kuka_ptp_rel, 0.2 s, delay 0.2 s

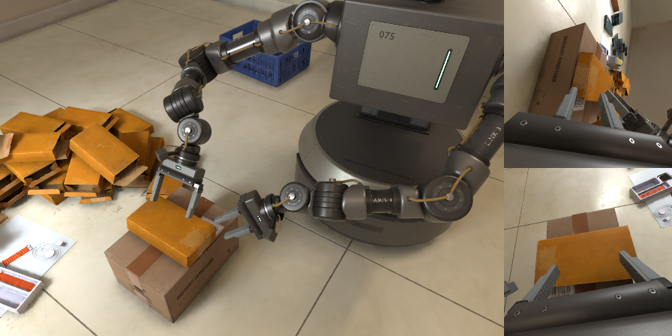R joints 16 63 -22 112 -53 -42 -79, 528 -462 225, 63 -4 -77, -7 -100 0, 110. L joints 53 -12 -84 65 -14 -26 -51, 529 -301 219, 39 -77 -50, -8 -57 82, 40. Torso joints 109. Camera 1032 26 968, -66 -33 -67, -44 90 0

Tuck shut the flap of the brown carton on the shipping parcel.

R: PTP_REL {A1 -4.23, A2 -2.57, A3 0.04, A4 -0.26, A5 2.63, A6 -3.44, A7 -1.83}
L: PTP_REL {A1 0.32, A2 3.08, A3 1.08, A4 5.90, A5 -2.29, A6 -2.20, A7 1.77}
L: GRIP(101.2)
SET_torso({t1 1.0})
